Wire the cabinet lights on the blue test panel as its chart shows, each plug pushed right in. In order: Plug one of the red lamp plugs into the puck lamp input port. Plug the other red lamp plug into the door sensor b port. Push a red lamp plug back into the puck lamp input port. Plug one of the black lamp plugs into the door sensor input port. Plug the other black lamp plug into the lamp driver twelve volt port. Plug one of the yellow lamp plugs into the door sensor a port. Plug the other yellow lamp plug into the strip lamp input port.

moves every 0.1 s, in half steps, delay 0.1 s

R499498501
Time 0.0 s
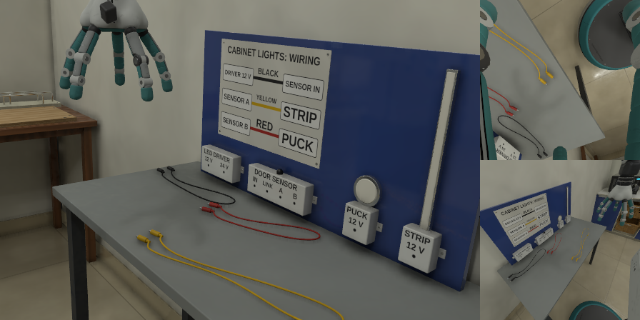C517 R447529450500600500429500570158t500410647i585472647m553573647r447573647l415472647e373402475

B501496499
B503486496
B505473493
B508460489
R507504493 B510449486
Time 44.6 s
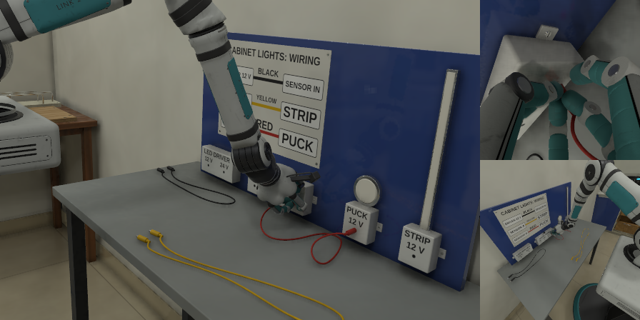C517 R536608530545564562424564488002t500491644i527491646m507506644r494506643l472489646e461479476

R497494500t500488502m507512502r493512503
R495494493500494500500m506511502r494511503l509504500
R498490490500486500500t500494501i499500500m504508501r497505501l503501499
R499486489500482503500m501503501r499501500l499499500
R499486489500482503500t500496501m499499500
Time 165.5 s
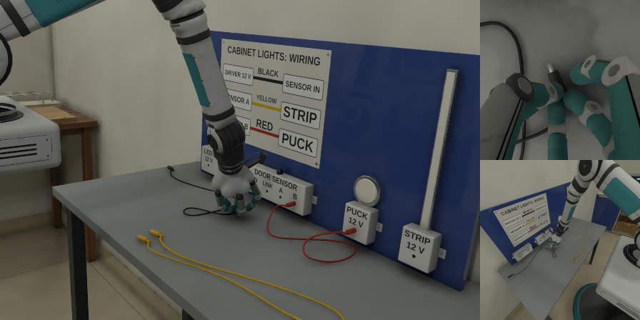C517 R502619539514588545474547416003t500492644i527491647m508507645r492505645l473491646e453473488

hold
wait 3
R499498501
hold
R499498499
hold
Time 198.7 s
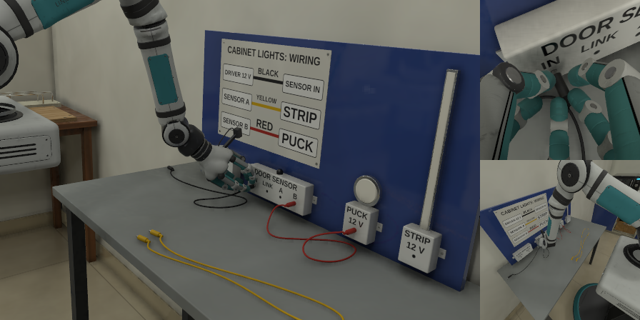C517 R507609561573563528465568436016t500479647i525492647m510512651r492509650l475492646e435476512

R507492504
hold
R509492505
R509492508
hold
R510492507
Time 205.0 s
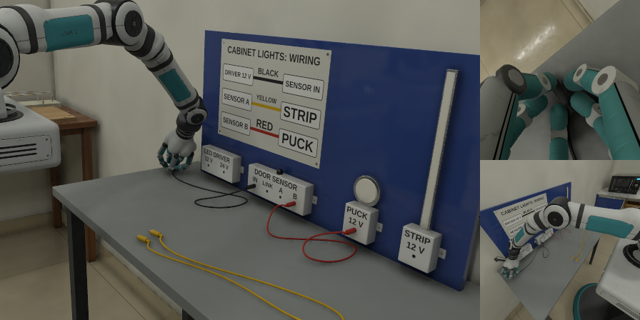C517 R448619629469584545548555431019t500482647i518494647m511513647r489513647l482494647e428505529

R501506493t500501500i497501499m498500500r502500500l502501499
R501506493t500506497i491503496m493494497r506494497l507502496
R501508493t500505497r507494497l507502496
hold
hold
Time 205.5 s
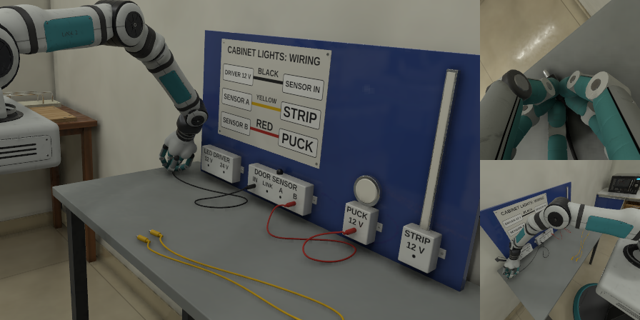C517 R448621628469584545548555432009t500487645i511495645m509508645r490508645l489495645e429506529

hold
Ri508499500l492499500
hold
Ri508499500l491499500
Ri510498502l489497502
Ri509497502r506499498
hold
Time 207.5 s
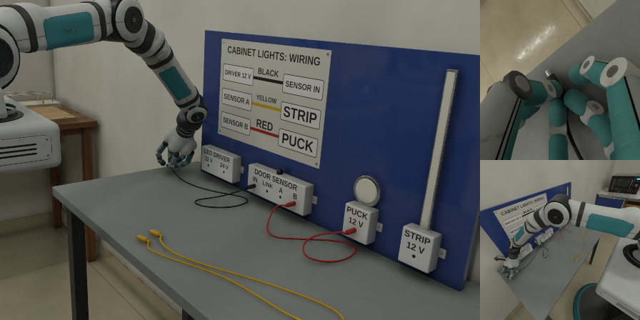C517 R448617628469584545548555432006t500490644i527491647m509507644r492508645l473491647e428503529

R500468497
R500470497
R500480497
hold
hold
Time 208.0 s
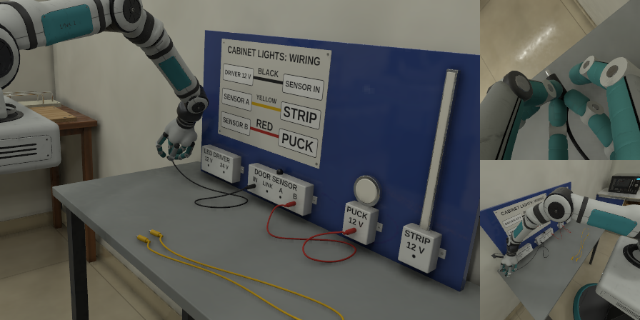C517 R448610628469584545548555432006t500490644i527491647m509507644r492508645l473491647e428498528

hold
R488484484500504500500
R477472469497510500500
R477468463494520500500
R483476463493530502500
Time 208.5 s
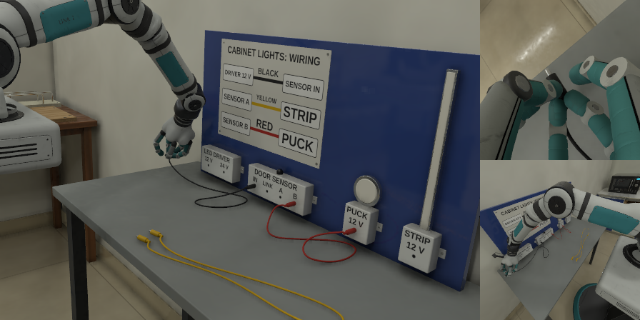C517 R446608625470584545545554429006t500490644i527491647m509508644r492507645l473491647e426491526

R490484461493534502500
R495488461493534502500
R497492462493536502500
R498494463494536500500
R501496463496536499500
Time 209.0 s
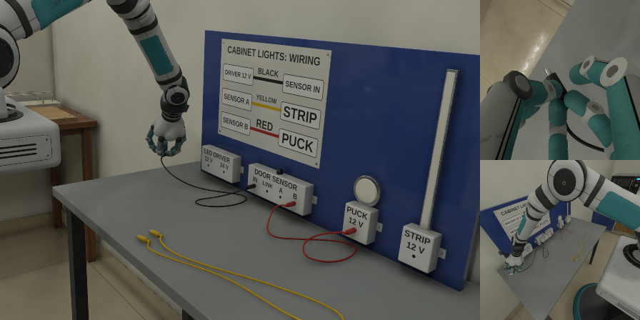C517 R444604616483586547520550416006t500490644i527491647m509508644r492507645l473491647e422477522

R504496466497536497500
R504496466497536497500
R507496466497536497500
R508496467498534496500
R510498468501534496500
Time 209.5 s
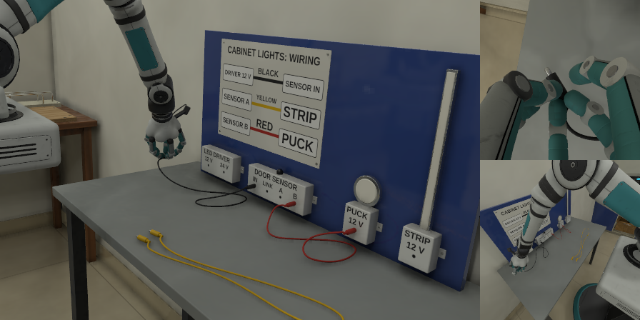C517 R446604607501588548491547412006t500490644i527491647m509508644r492507645l473491647e417469518

R511498470501536496500
R513500468501536496500
R514498470503536494500
R517498469504536493500
R518500471505534491500
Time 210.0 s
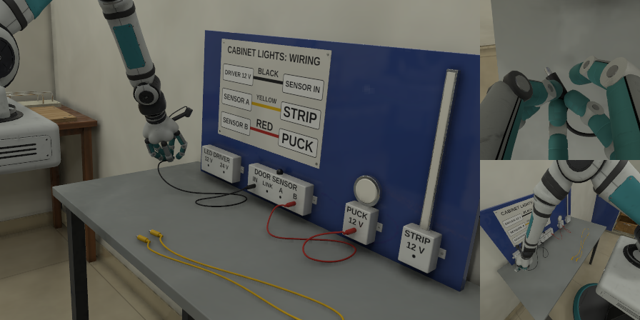C517 R450603600520587545465549420006t500490644i527491647m509508644r492507644l473491647e414465517

R521502473505534491500
R527504482508534491500
R531506490508534491500
R531508498511534491500
R531510504512534489500
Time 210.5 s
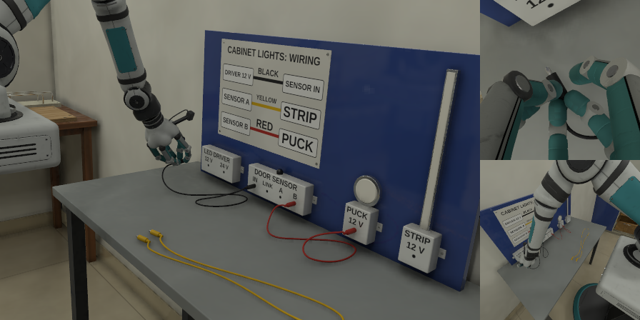C517 R457604595540582541446557438006t500490644i527491647m509508644r492507644l473491647e412466518

R532512510514532488500
R532512515514528488500
R532512518510518492500
R531510520
R520506510501502499500
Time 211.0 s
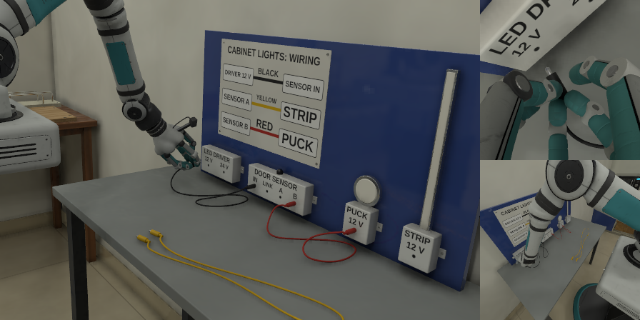C517 R466608598557574536438568461006t500490644i527491647m509508644r492507644l473491647e412475524

hold
hold
hold
R501498499497498503500
R504498501495494509500
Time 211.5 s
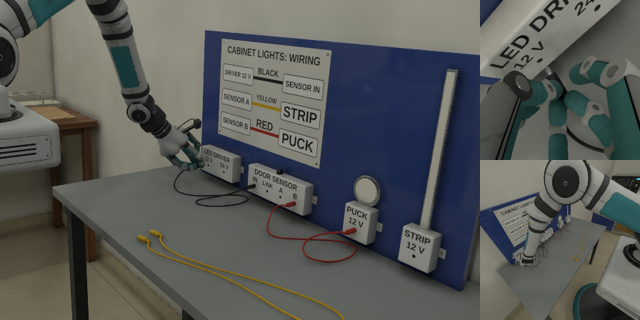C517 R469609600558573536438568462006t500490644i527491647m509508644r492507644l473491647e413477525

R504498501493494510500
R503498500493494510500
R503498500493494510500
R504496501493492510500
R504498501493492510500
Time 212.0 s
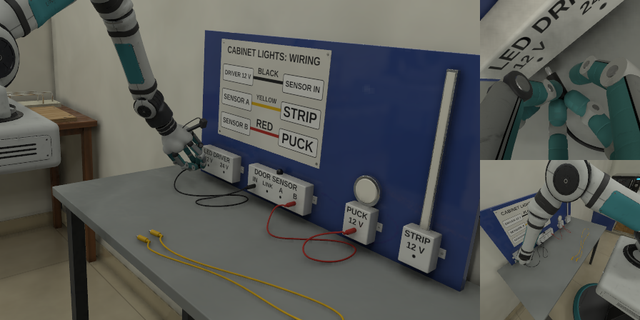C517 R470609601550580534435560454006t500490644i527491647m509508644r492507644l473491647e416476524

R504498501493494510500
R503498500493494510500
R503498500493494510500
R503498500492494509500
R503498500492494509500
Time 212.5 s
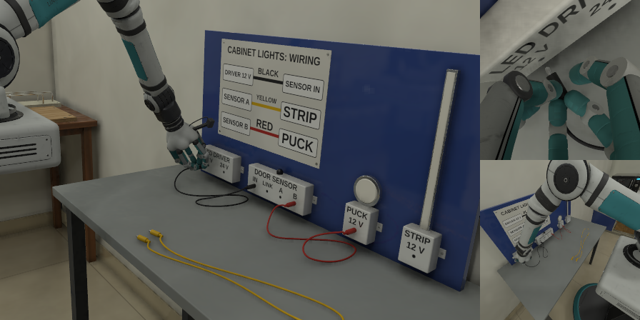C517 R470609602540586532432551447006t500490644i527491647m509508644r492507644l473491647e418476523

R506498503
R506498503500498503500
R506498503
R506496503
R506496503
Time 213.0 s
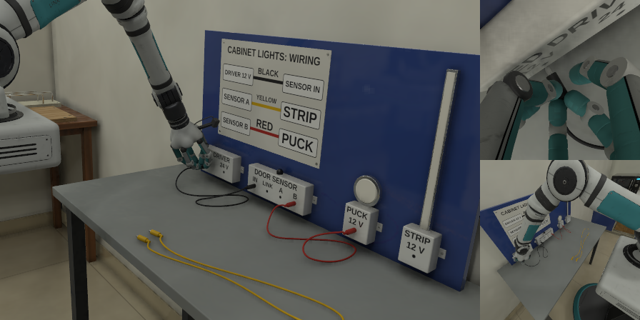C517 R472609603535589530432546443006t500490644i527491647m509508644r492507644l473491647e420477523

R506496503
R506496503
R507494504
Rr504496497
Rm497497498
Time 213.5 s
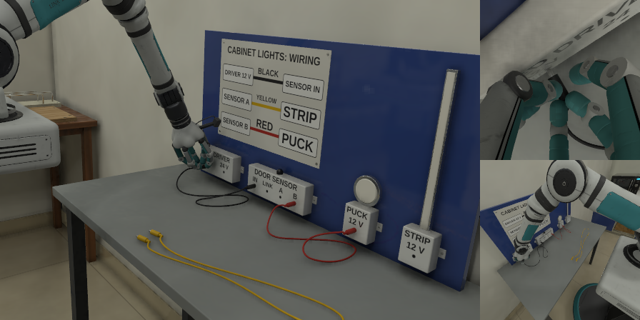C517 R473609604535589530432546443008t500490644i527491647m509510645r492510645l473491647e421478523

hold
Rr503494497
Rr503493496
R498498496
R492500490
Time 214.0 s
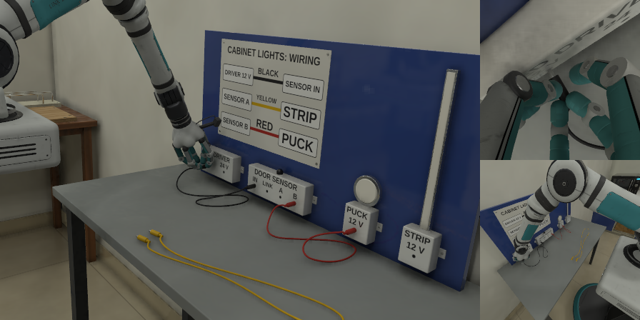C517 R473609604535589530432546443008t500490644i527491647m509510645r492510646l473491647e421478523

R487500485
R482498484m498500500r503499499
R487496488r503501500
Rm498500499r503502500
R498498496m497499498
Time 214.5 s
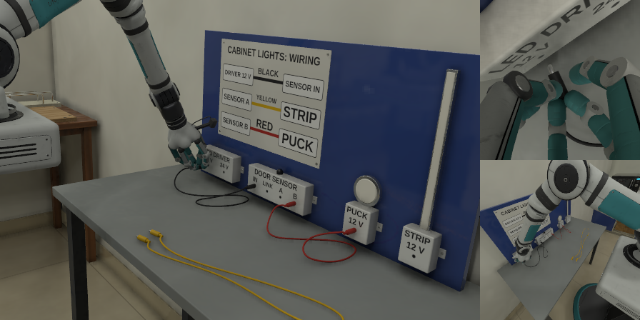C517 R470609601535589530432546443006t500490644i527491647m509508645r492506644l473491647e419476522

Rm497498498
hold
R500498497500498500500
R501498499500494500500
R503498500500490500500
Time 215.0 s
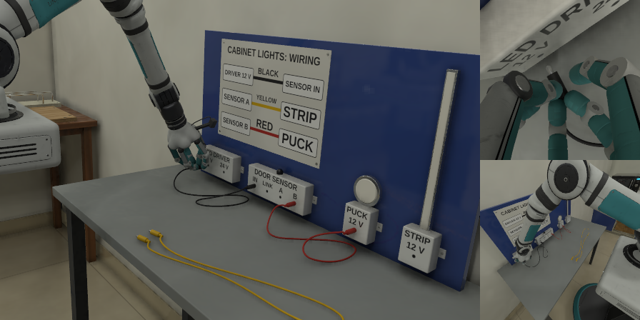C517 R470609601535589530433546442006t500490644i527491647m509508644r492507644l473491647e419476522

R504500501500488500500
R506500500500488500500
R506498500500492500500
R506498503
R506498503
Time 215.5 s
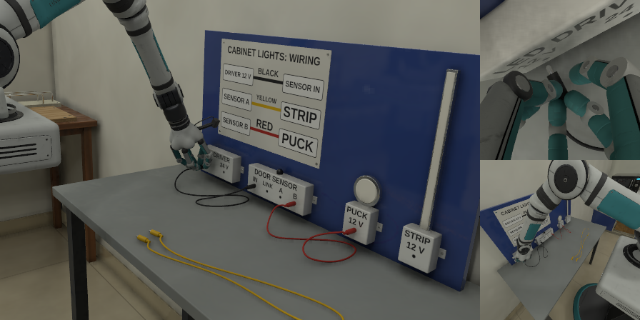C517 R471610602532589533438546436006t500490644i527491647m509508644r492507644l473491647e421477522

R506498503
R506496503
R506496503
R506494503
R506494503
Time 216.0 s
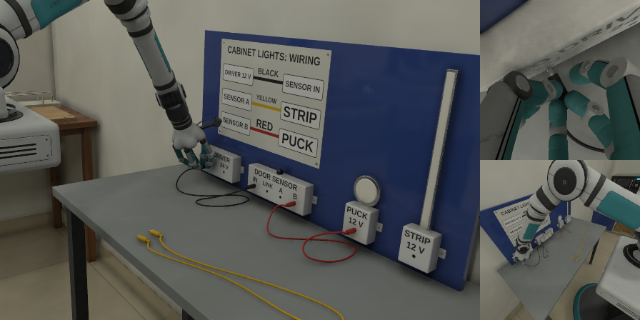C517 R473610604532589533438546436007t500490644i527491647m509509645r492508645l473491647e422478522

hold
hold
R506496500504500496500r503497498
R506494500508500491500
R503494503511500491500
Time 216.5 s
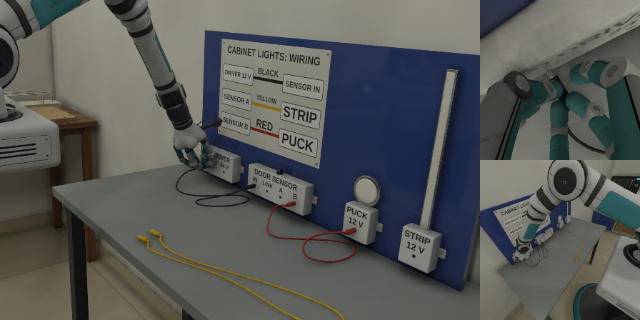C517 R473609603533588534439547437009t500490644i527491647m509510645r492511646l473491647e422478522

R500494506510500492500r503494497
R502496504507500495500m497495497
hold
hold
hold
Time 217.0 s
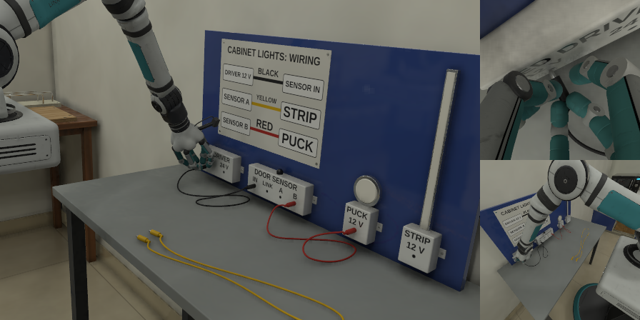C517 R473609604537585538441553439010t500490644i527491647m508511646r491511646l473491647e421477522

R506494500499500501500
R504496498494500503500
R499498499493500507500
R496498499492500509500
R496500496492500509500m497498498r503497498
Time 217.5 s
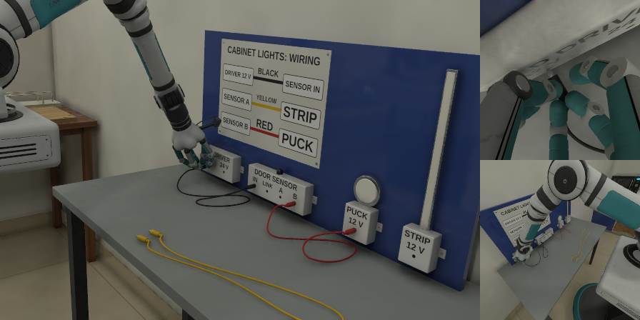C517 R473609603533588534439548437007t500490644i527491647m509509644r491509645l473491647e421477522

R491500495493500507500
R485498489496500504500m497500499r503500499
R482496484
R487496488
R495498493500500503500
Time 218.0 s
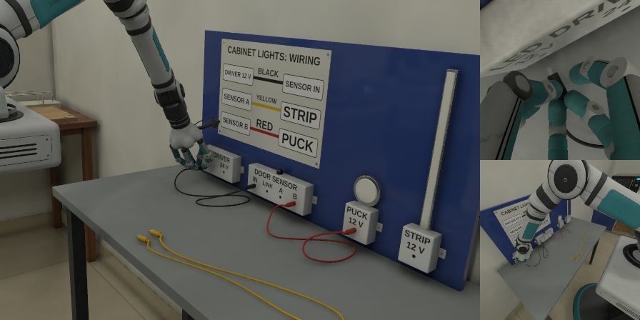C517 R470610601529591530437542435006t500490644i527491647m509508644r491507645l473491647e421476522

R500498497
R500498497500500500500
hold
hold
R485498484500502500500
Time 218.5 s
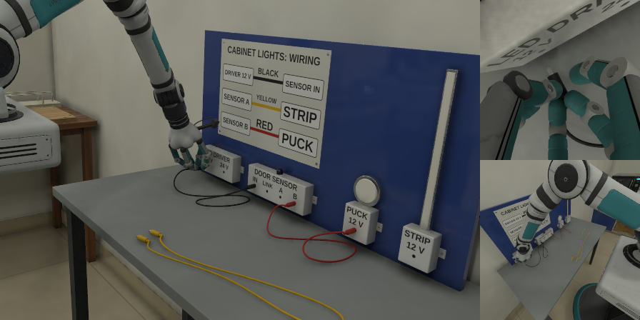C517 R469610601529591530436542435006t500490644i527491647m509508644r491507645l473491647e421476521

R470500470500504500500
R464504462499510499500
R464508459500518497500
R467514462500520497500
R471524466501518499500
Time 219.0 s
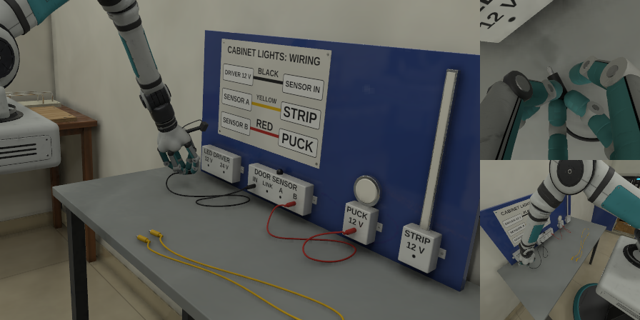C517 R462611593533591527431542441006t500490644i527491647m509508644r491507645l473491647e417472521

R477534471503514497500
R488534481501508499500
R495524490
R500512494
hold
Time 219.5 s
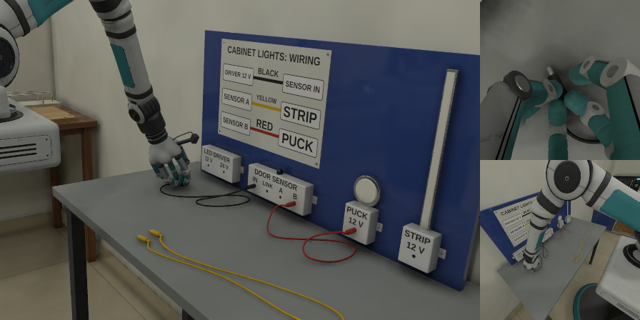C517 R458619588536590525427543447006t500490644i527491647m509508644r491507645l473491647e415475523

hold
R500498497504502496500
R501500499507502493500
hold
hold
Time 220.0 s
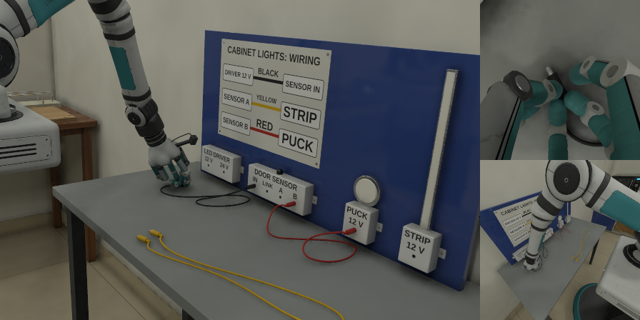C517 R458620588539588527428547449006t500490644i527491647m509508644r491507645l473491647e415476524

R500498497503500500500
hold
hold
hold
Rm498500499r502500499
Rm499500500r501500500
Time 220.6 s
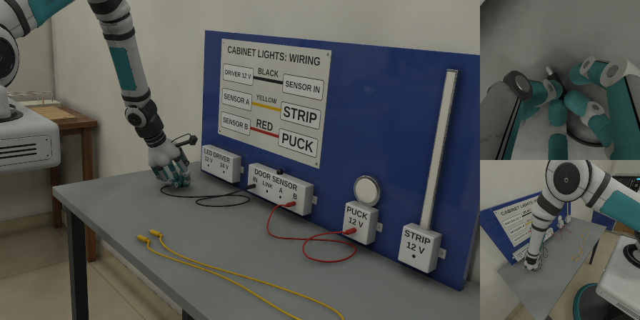C517 R458620588539588528428548450006t500490644i527491647m509508644r492507645l473491647e415476524

Rm500501500r500501500
Rt500499500i501500500r499501500l499500500
Rt500498500i502499500m501501500l498499500
Rt500498500m501501500r499502500
Rt500493501i503499500m504506501r497506501l497499500
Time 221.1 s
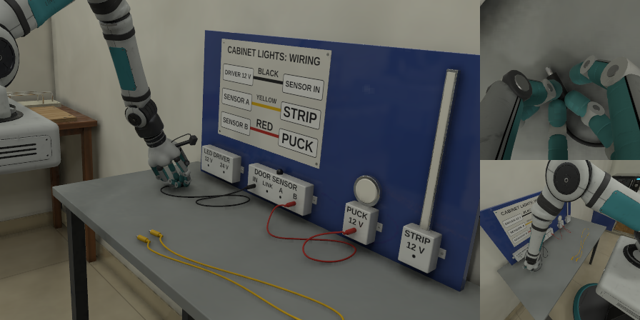C517 R458620588539588528428548450008t500489644i527491647m509509644r491508645l472491647e415476524

Rt500488502i505499500m506510502r494511502l494498500
Rt500489502i504499500m505510502r494511502l496499500
Rt500493502i501500500r495511502l498500500
Rt500497501m502505502r496509502l501501500
Rt500498500i498501500m502505502r496508502l502501500
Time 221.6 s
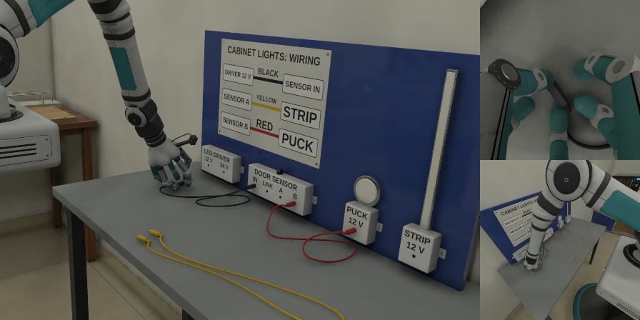C517 R458619588539588528428548450030t500476646i532489647m514517645r486517645l467489647e415476524

R499500499i497501500r497508502l503501500
R497498497m502505502r497508502l503501500
R498498496i497501500m502505502l503501500
R501496496i497501500m502505502r497506503l503501500
R503492497501502499500i497501500l503501500
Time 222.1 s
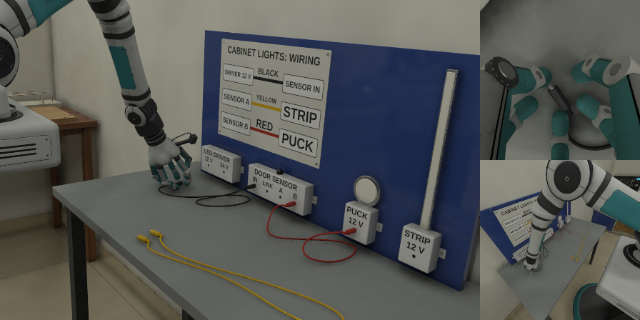C517 R458619589539588528428548450036t500474646i529491647m515520646r484522646l471491647e415475524

R503486497501504496500i497501500l503501500
R503480497503504494500m500500499
R506472497505506494500m499498499r501499500
R508466497505506494500r502496499l501500500
R508468497503506494500r502495499
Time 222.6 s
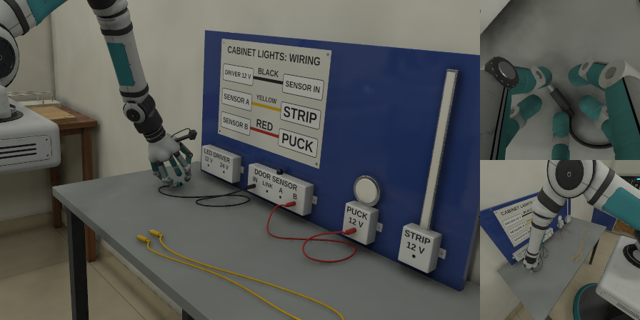C517 R459615588543586528428551453041t500474646i525492647m516523647r482526648l474492647e414473522

R506476497503504494500m500499500r502496499
R503486497m500499500r501498499
hold
hold
R500498497
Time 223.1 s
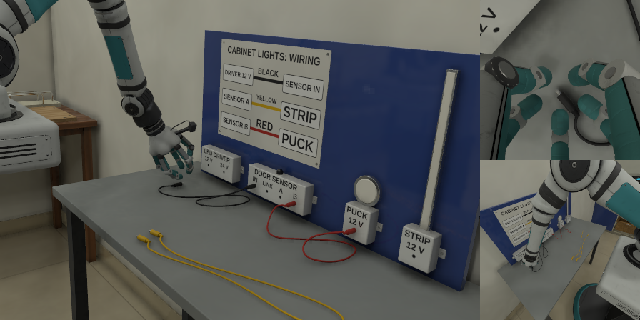C517 R461610588547584529429555456036t500474646i525492647m516521647r485521647l475492647e413470521

R499498499t500498500i501500500m501501500r499501500l499500500
R493506502500490500500
R486514504500478500500
R483518504500472500500
R486518504500474500500
R490520502501484501500
